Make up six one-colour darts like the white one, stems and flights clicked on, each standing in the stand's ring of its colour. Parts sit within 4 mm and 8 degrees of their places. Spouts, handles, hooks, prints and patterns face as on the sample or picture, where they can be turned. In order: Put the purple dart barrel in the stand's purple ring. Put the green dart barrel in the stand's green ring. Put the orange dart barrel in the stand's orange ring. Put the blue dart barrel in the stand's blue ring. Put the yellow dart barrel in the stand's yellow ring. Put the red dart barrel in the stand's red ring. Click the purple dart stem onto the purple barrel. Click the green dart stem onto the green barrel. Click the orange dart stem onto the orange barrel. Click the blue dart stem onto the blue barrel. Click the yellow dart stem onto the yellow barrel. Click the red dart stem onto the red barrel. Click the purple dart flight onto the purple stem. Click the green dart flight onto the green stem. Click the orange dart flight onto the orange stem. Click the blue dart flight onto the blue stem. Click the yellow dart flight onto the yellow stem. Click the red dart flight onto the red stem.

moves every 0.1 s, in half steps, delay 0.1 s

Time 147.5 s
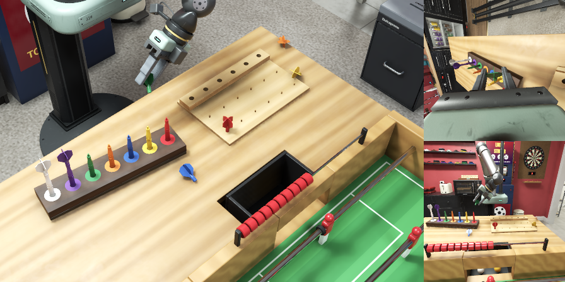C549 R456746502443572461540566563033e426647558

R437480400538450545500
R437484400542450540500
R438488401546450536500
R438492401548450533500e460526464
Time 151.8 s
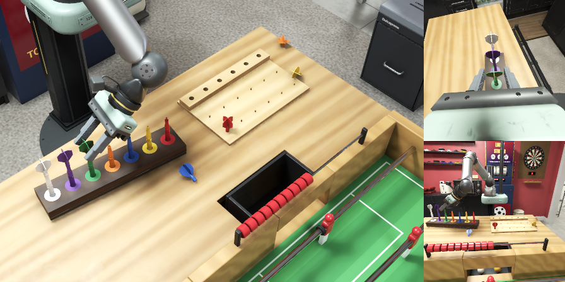C549 R428752457436565458446501584040e414665538

R512472508
R518462513
R525462520504498498507
R547472540514494494500
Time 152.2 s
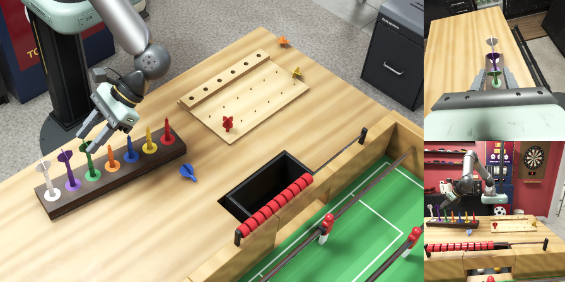C549 R430747459436565458446501584040e414662540

R567484566521490489500
R582492582528488484500
R590498589532486483500
R591502590532484480500e496486510
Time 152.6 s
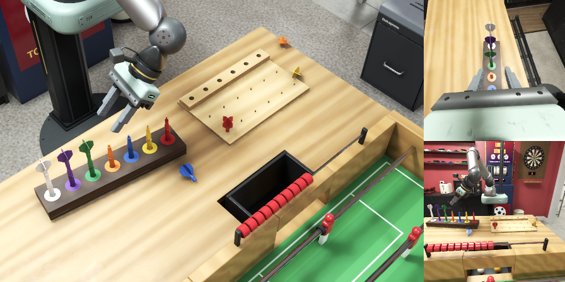C549 R443742472444575464440493580047e415656545

R591504593532482480500
R590506592530480479500
R594508593530480479500
R591508593529480480500
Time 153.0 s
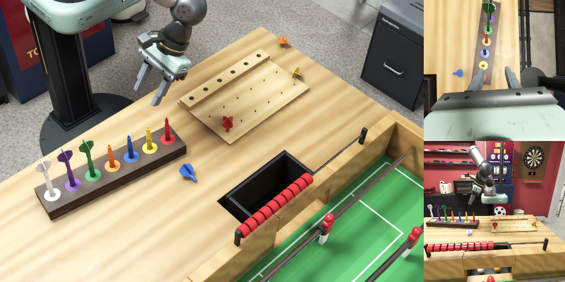C549 R461743490458587475429486569047e415654547

R591510593526478480500
R591510593524478479500
R591510593522478479500
R591512590520478481500
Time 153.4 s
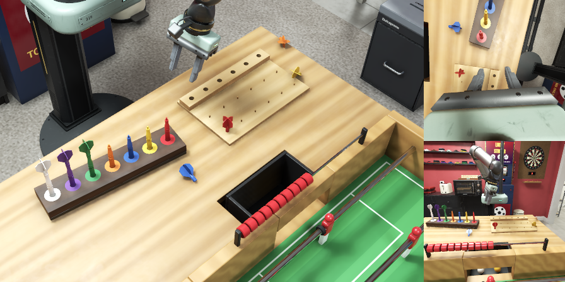C549 R483744513477597490416485552047e417654547

R591514590519478482500
R588514590518476484500
R588516590515476484500
R588516590511476485500
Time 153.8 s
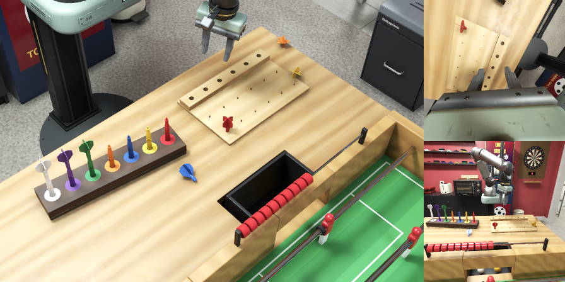C549 R503747533491600501406491534047e424658546

R587518589508476488500
R585522588505476491500
R584526586504476496500
R584528586501474499500
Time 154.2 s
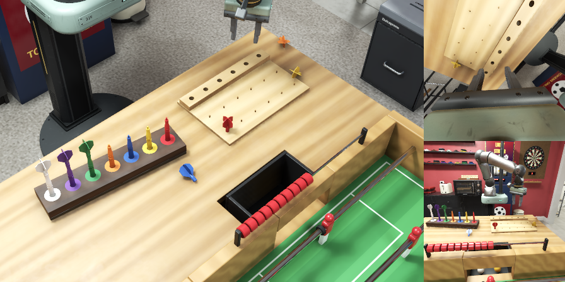C549 R522751553499600507401498516047e437665546

R582532585500474497500
R579540582500476497500
R575546578500476497500
R562550566500478497500
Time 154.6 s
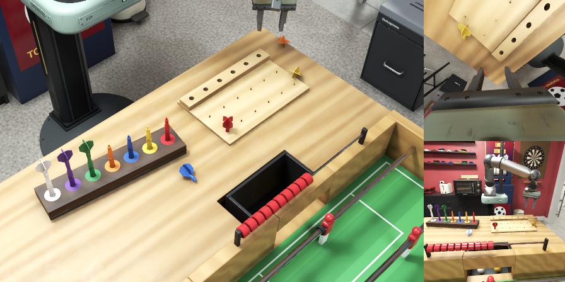C549 R540758572499600507400499497047e455674553

R546550547500484497500
R527544527501490499500
R512538514
R503520503499498499500
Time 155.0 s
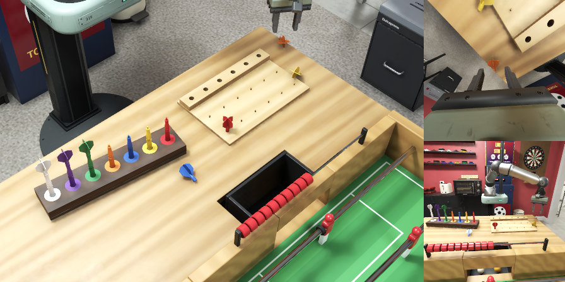C549 R550769583499600507401500484047e467684559

R500506500
hold
hold
R500518500
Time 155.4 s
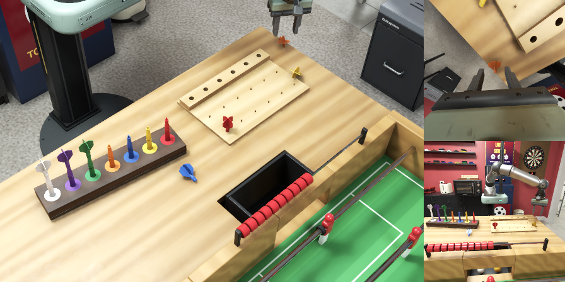C549 R551772584499600507402500483047e468685559

R500536500
R500542500
R500538500
R500532500
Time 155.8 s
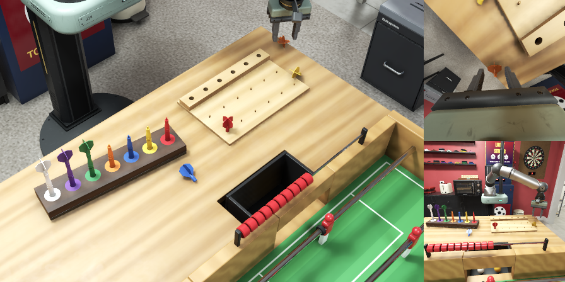C549 R551778584499600507402500483047e469689559

R500522500500498500500
R500514500
R500508500
hold
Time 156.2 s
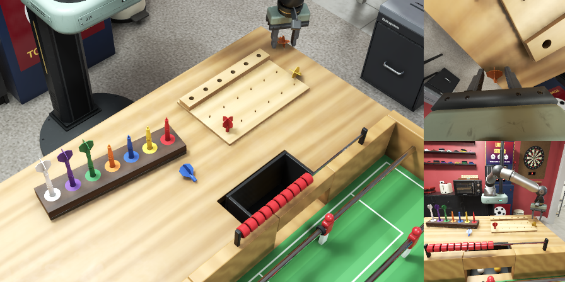C549 R551783584499600507402500482047e470692558

hold
R500500500500500500460
R500500500500500500460
R500500500500500500460
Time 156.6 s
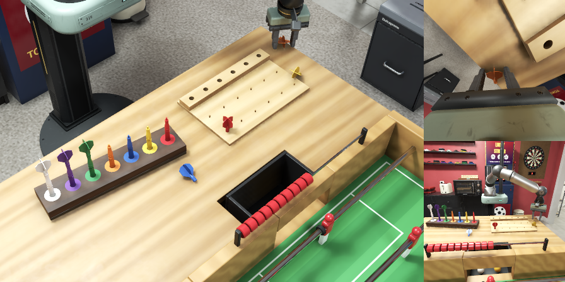C549 R551784584499600507402500482033e470692558

R500500500500500500490
R500500500500500500490
R500500500500500500490
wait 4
R497482497
R490462491499500499500
R473444470494498495500
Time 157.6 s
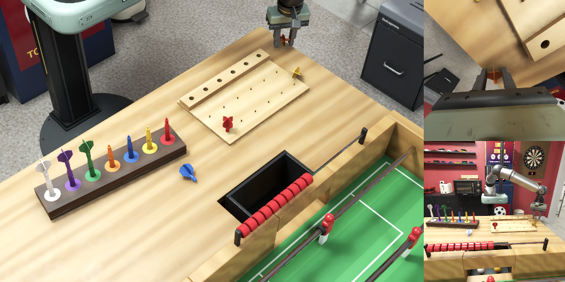C549 R550781583499600507402500482033e469691558

R456436447490496493500
R437434430485494492500
R426440417481494491500
R419446411480494490500
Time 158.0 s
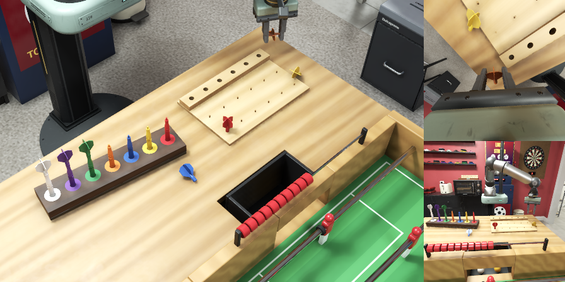C549 R539767571505600497403504478033e457677553

R419454408480492490500
R417460407480492490500
R417464407478492488500
R416466405477492490500
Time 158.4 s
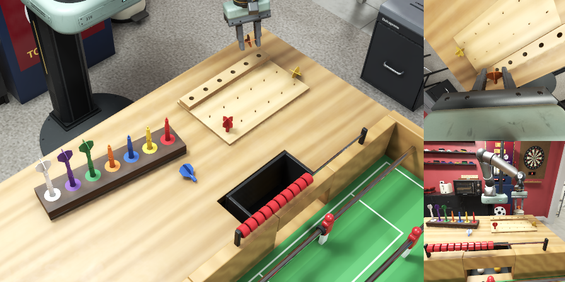C549 R521758550514597482405509472033e436661549

R416468405477492490500
R416472405477492490500
R413474405477494490500
R414476404475494491500
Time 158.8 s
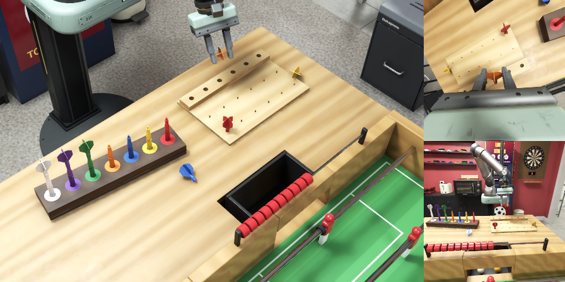C549 R503751529524591467407511464033e415649552

R414478404474494490500
R414480404474494490500e436474529
R411480404474492490500e437486519
R413482403474492490500e432498506
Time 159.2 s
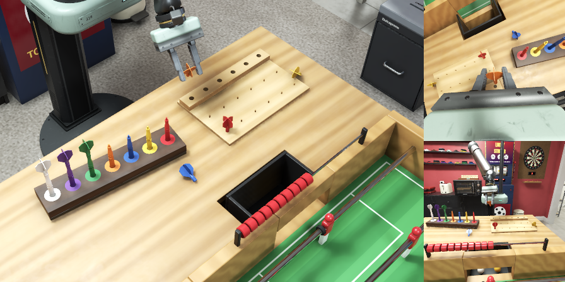C549 R484746508533581452410511457033e400641558

R413484405473494492500e420514490
R413488403473494492500e402536477
R413488403473494492500e388554469
R413490403471494490500e378572468
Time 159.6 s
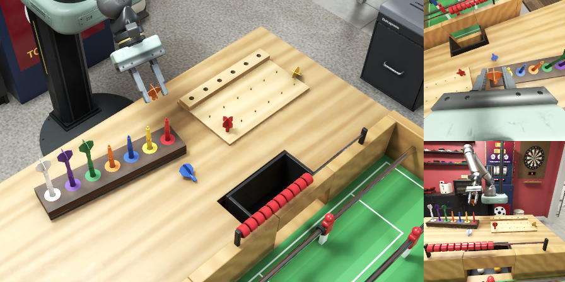C549 R464743486541568439413507451033e382644557

R414492404470494492500e378584471
R422500416471496493500e391590477
R437506432477498493500e411588482
R461514457483498495500
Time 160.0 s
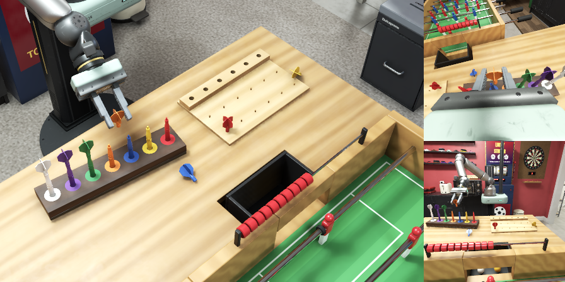C549 R447742467547551428415502447033e358661551

R480520477491498498500
R494516492496500499500
hold
hold
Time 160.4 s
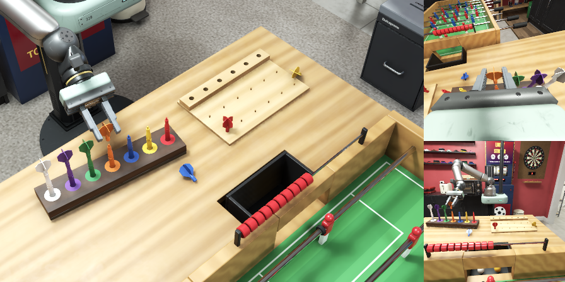C549 R443745462548546425416500446033e349673548

hold
R499506501
R499512501
R499514501
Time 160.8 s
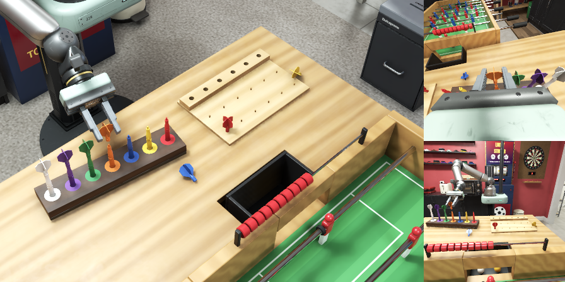C549 R443746462548546425416500446033e348673548

R501512501
R500508500
R500506497
R501506496
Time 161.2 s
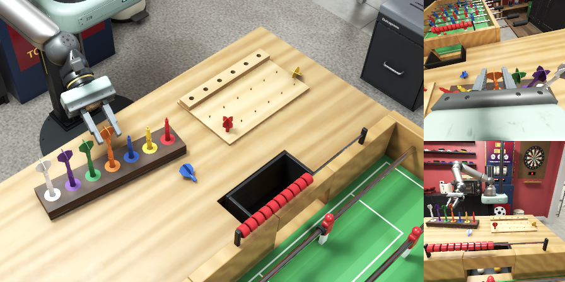C549 R443749462548546425416500446033e348676547

R503506497
R501506499
R499506501
R499510501
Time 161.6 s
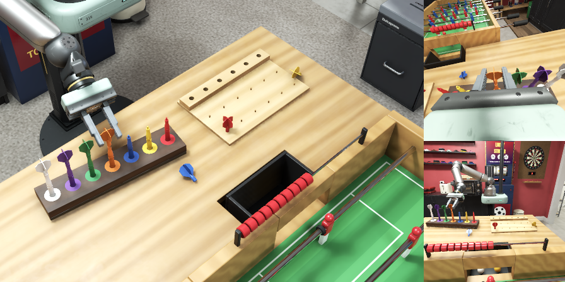C549 R443749462548546425416500446033e348677546

R499512501
hold
hold
R500516500
R500520500
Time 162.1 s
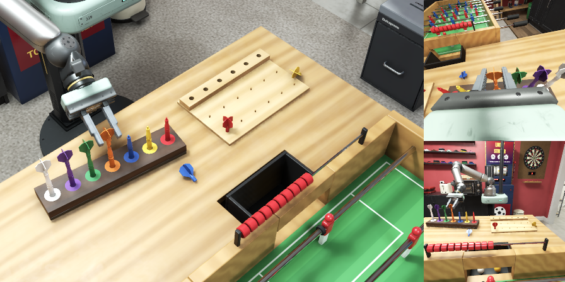C549 R443749462548545425416500446033e347677546

hold
hold
R500510500
R500498500
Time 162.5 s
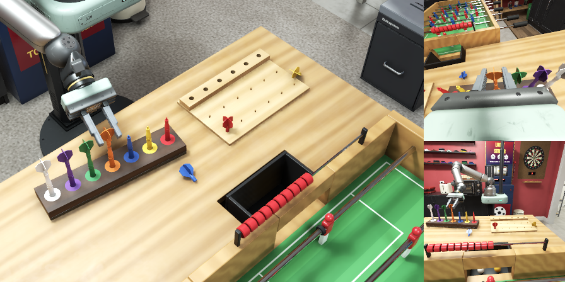C549 R443749462548544425416500446033e347678546

R500492500e503488506
R500486500
hold
R500496500
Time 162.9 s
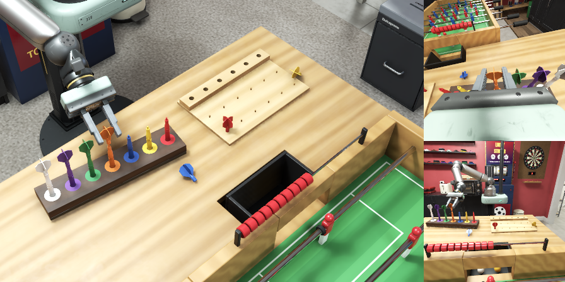C549 R443748462548546425416500446033e348675547

hold
hold
hold
hold
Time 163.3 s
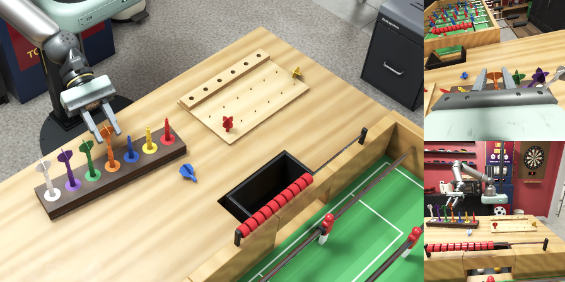C549 R443747462548546425416500446033e348675547

R500506500
R499510501
R499508501
R500506500
R500508500
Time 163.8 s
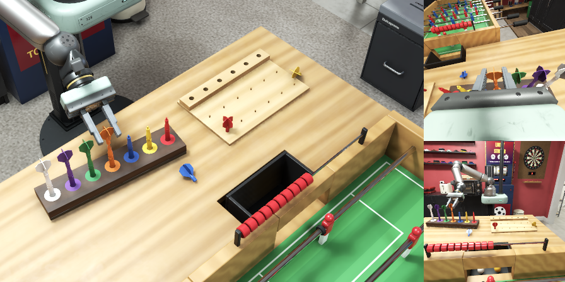C549 R443749462548546425416500446033e348676547

R500508500
R500508500
R500512500
hold
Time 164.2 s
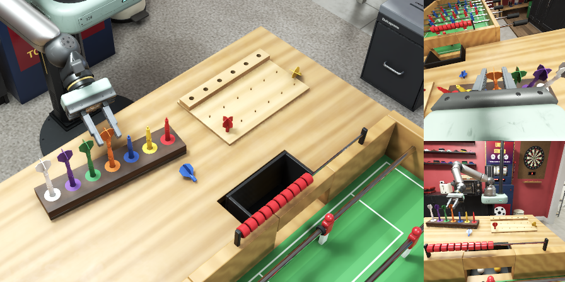C549 R443750462548546425416500446033e347677546

hold
hold
R500514500
R500522500
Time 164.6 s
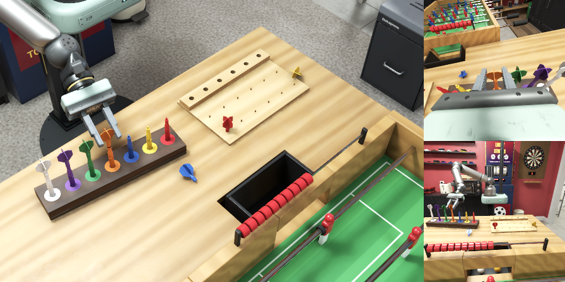C549 R443750462548545425416500446033e347678546

R500528500
R500528500
R500530500
hold
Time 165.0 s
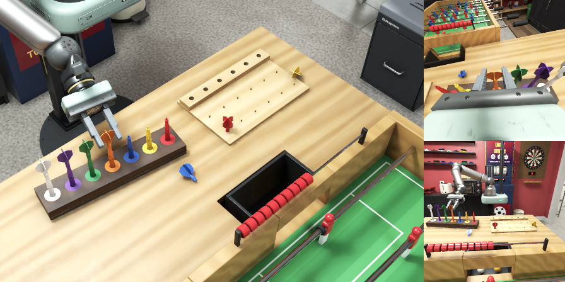C549 R443751462549544424416500446033e347680545

hold
R500518500
R500508500
R500504500
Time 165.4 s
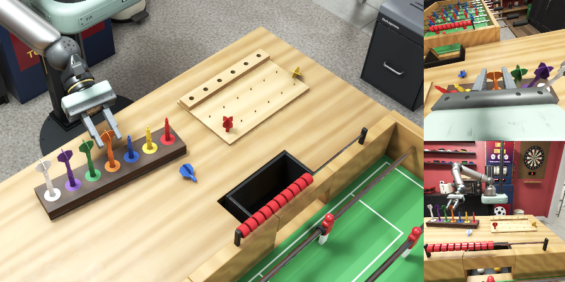C549 R443751462549544425416500446033e346680545

R500500500504500501510
R500500500503500500504e497500500
hold
hold
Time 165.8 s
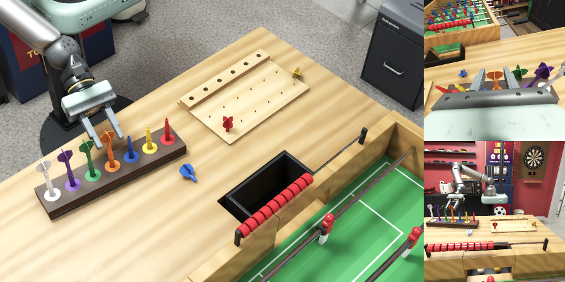C549 R443751462548546426416501446037e347679546

R501498501
R496486507
R489472515
R487462521
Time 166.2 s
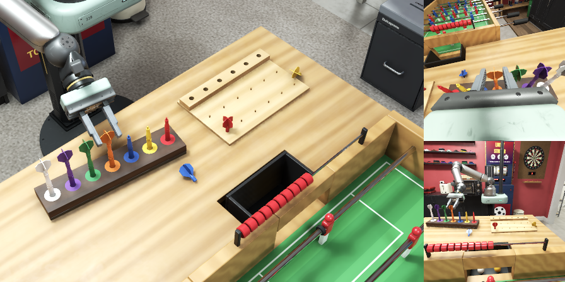C549 R442749463548546426416501446037e347678547

R487456523500500500510
R487452523503502497500
R493454523510506492500
R514468515529518477500
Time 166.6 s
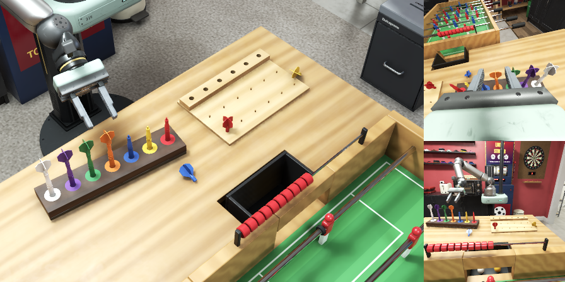C549 R439741468548546426416502447047e346668554

R533486505545532462500e543460501
R544496499553540456500e553468489
R544502496553542456500
R544506496553546459500
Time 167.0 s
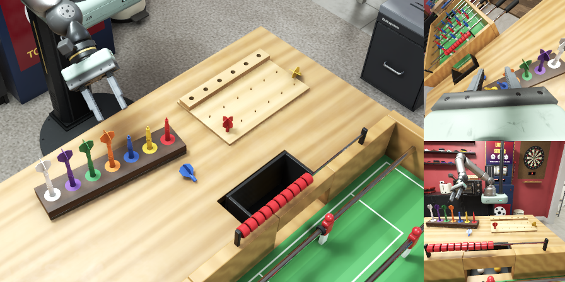C549 R446736470545558432412541476047e354658556

R544512496552548460500e569476484
R545512495549550463500e555494477
R542516495551552465500e541510470
R544518496549556466500e532524464
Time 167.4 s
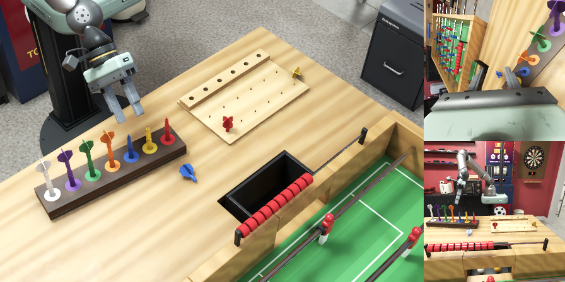C549 R456739468540570441429564528047e368654552

R544522496548558468500e530532460
R544524493545558471500
R544524493545560474500
R542528495544562475500
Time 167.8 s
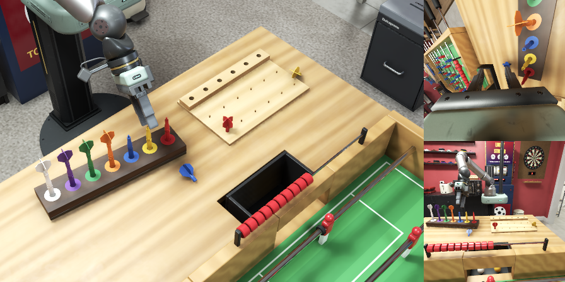C549 R464743468535580451462560570047e376660544

R542532495541564478500
R542534495541566481500
R542540495540568482500
R541548494537568485500
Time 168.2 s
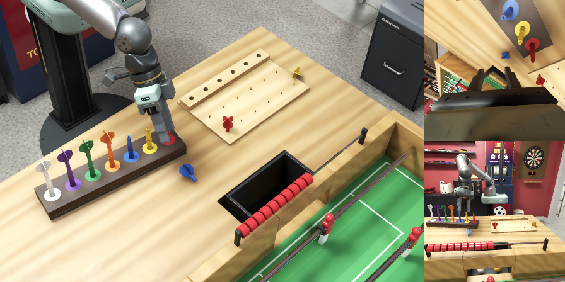C549 R475751466528590466519530594047e387666536

R539556495535568488500
R534566495529562491500
R525570496524550495500
R514560499515532498500
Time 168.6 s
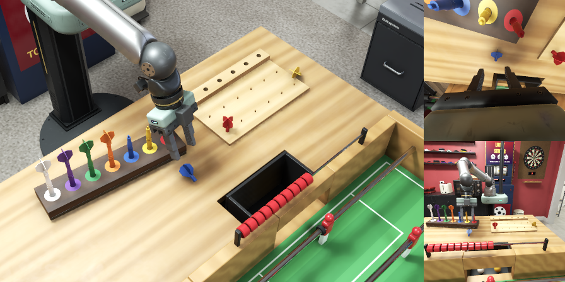C549 R483764466521595477563505578047e401676530

R506544500507516498500
R500522500
hold
R500498500
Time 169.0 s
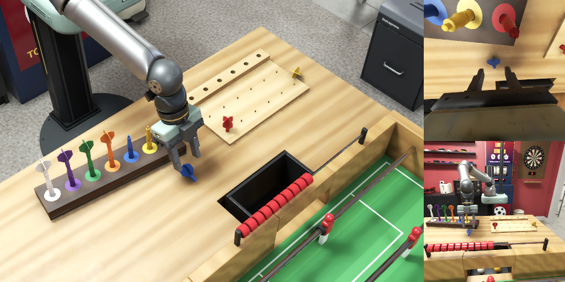C549 R484772465519596480571500570047e406682528

hold
hold
hold
R499518499
R499536499500502500500
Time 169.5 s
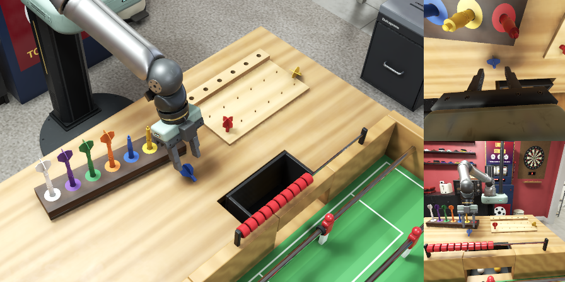C549 R484772465520596480571500570047e406682528

R499544499
R500540500
R501530499
R500522500
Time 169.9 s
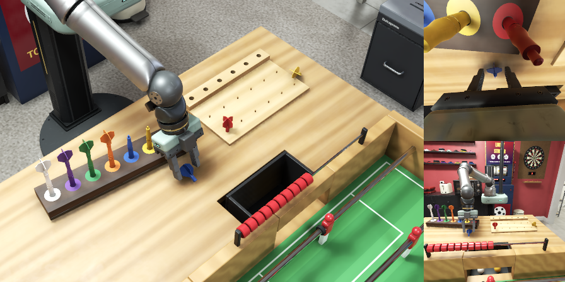C549 R484781465519596480572500570047e407686527

R500514500
R501506501
R501502501
hold
R500502500500500500460
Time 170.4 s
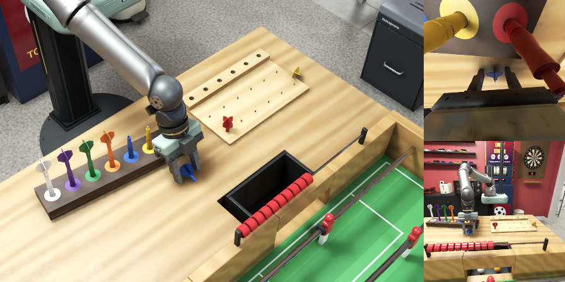C549 R484783465519596480572500570046e408688526

R500502500500500500460
R500502500500500500460
R500502500500500500490
R500502500500500500490
R500502500501500501490
